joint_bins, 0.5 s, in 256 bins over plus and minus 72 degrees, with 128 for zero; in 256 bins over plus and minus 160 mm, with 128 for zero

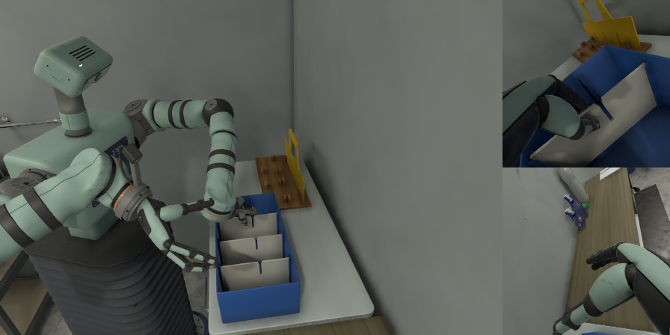R joints 78 91 -44 126 -147 90 -35, 536 -284 366, 83 49 -28, 32 -81 -49, 81, tips 13 -10 103, 18 89 104, 3 90 105. L joints 108 19 -104 83 -132 136 -42, 463 71 85, 19 18 -96, 27 -95 -13, 0, tips 12 -32 104, 17 -44 105, 3 -43 105. Torso joints 251. Base. Camera 736 -641 715, -28 82 -51, 96 28 -7

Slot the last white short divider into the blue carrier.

128 128 128 128 128 128 128 255 128 128 128 128 128 128 128 128 128 127 127 127 127 128 127 128 0 129 133 130 128 125 129 128 126 129 128 128 128 128
